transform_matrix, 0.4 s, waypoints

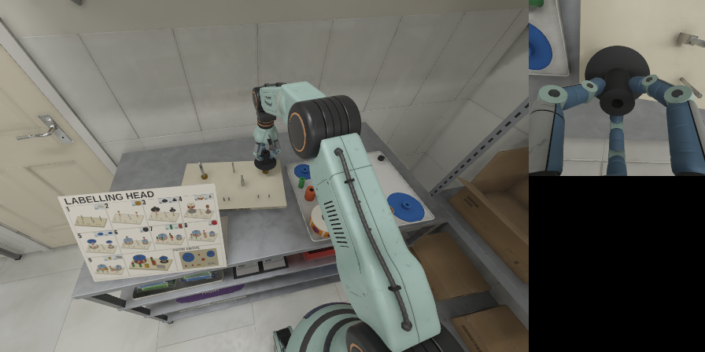R 649 58 973, 0 0 -100, 46 89 0, 32, tips 0 -23 146, 21 12 146, -21 12 146. Base. Head -12 50. Camera 44 194 1565, 63 -14 -76, -21 -98 0
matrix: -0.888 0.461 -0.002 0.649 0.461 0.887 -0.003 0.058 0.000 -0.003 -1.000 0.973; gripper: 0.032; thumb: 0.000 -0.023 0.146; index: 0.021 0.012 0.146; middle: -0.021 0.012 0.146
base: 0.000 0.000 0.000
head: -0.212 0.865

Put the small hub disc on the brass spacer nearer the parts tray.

matrix: -0.887 0.461 0.000 0.649 0.461 0.887 -0.003 0.059 -0.001 -0.003 -1.000 0.925; gripper: 0.017; thumb: 0.000 -0.014 0.143; index: 0.009 0.006 0.141; middle: -0.008 0.005 0.141
